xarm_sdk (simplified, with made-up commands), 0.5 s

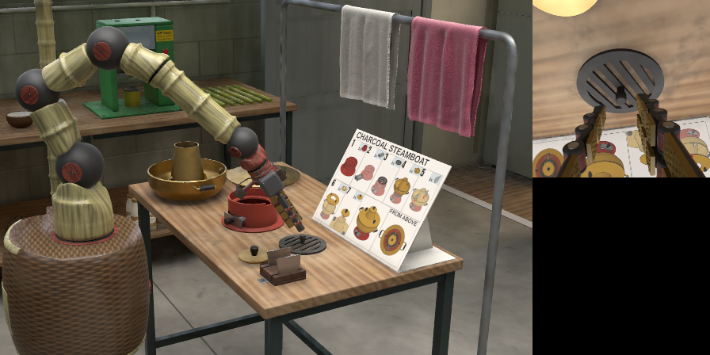R 587 -163 854, 53 2 -85, -3 100 0, 38. Base. Camera -21 -2004 1620, 26 91 -31, 96 -27 0
arm.set_servo_cartesian([586.7, -163.0, 854.0, 179.7, 32.3, -178.4])
arm.set_gripper_position(245)
base.move(0.0, 0.0, 0.0)

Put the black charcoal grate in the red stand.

arm.set_servo_cartesian([595.4, -162.0, 828.2, 179.9, 32.8, -178.3])
base.move(0.1, -0.2, 0.0)
